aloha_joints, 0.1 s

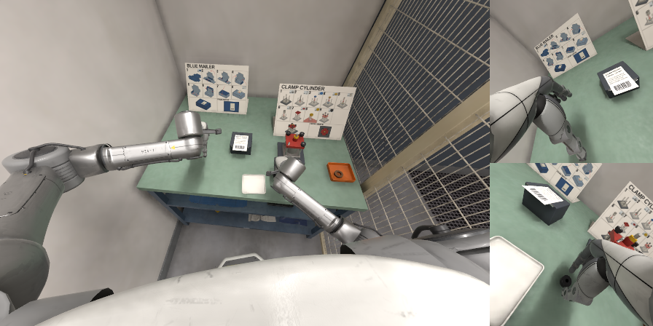R joints 5 26 -33 107 -3 -71 51, 543 -242 35, 0 1 -100, 99 -16 -1, 20, tips 14 26 134, 17 76 136, 7 47 80, -11 43 71. L joints 59 42 -77 111 29 -79 88, 643 82 208, 0 0 -100, -100 0 0, 104, tips 9 10 133, 25 -112 135, 6 -113 135, -11 -113 131. Torso joints 867. Base. Camera 127 -12 755, 57 -9 -82, -16 -99 0
[1.030, 0.725, -1.336, 1.945, 0.500, -1.378, 1.532, 1.00, 0.009, 0.010, 0.133, 0.025, -0.112, 0.135, 0.006, -0.113, 0.135, -0.011, -0.113, 0.131, 0.084, 0.459, -0.581, 1.874, -0.054, -1.237, 0.893, 0.19, 0.014, 0.026, 0.134, 0.017, 0.076, 0.136, 0.007, 0.047, 0.080, -0.011, 0.043, 0.071, 0.867, 0.000, 0.000, 0.000]

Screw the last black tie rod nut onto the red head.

[1.030, 0.725, -1.336, 1.945, 0.500, -1.378, 1.532, 1.00, 0.009, 0.010, 0.133, 0.025, -0.112, 0.135, 0.006, -0.113, 0.135, -0.011, -0.113, 0.131, 0.079, 0.451, -0.584, 1.839, -0.069, -1.201, 0.898, 0.19, 0.015, 0.025, 0.134, 0.016, 0.076, 0.135, 0.007, 0.047, 0.079, -0.010, 0.043, 0.071, 0.867, 0.000, 0.000, 0.000]
